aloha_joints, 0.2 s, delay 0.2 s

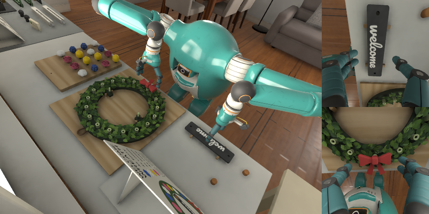R joints 134 60 -73 131 -69 88 10, 349 -72 869, 0 0 -100, 3 -100 0, 107, tips 0 -64 145, 12 60 146, -12 60 147. L joints 139 114 -94 141 -72 88 55, 339 319 844, -1 0 -100, 100 2 -1, 80, tips 0 49 146, 12 -48 147, -12 -48 147. Torso joints 296. Base. Camera 855 368 1413, -57 -37 -74, -68 71 16
[2.417, 1.996, -1.632, 2.461, -1.262, 1.543, 0.967, 0.63, 0.000, 0.049, 0.146, 0.012, -0.048, 0.147, -0.012, -0.048, 0.147, 2.336, 1.053, -1.273, 2.294, -1.208, 1.539, 0.171, 0.85, 0.000, -0.064, 0.145, 0.012, 0.060, 0.146, -0.012, 0.060, 0.147, 0.296, 0.000, 0.000, 0.000]

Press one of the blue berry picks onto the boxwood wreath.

[2.418, 1.996, -1.631, 2.461, -1.261, 1.544, 0.967, 0.63, 0.000, 0.049, 0.146, 0.012, -0.048, 0.147, -0.012, -0.048, 0.147, 2.371, 1.060, -1.276, 2.282, -1.174, 1.543, 0.159, 0.84, 0.000, -0.063, 0.146, 0.012, 0.061, 0.146, -0.012, 0.062, 0.146, 0.296, 0.000, 0.000, 0.000]
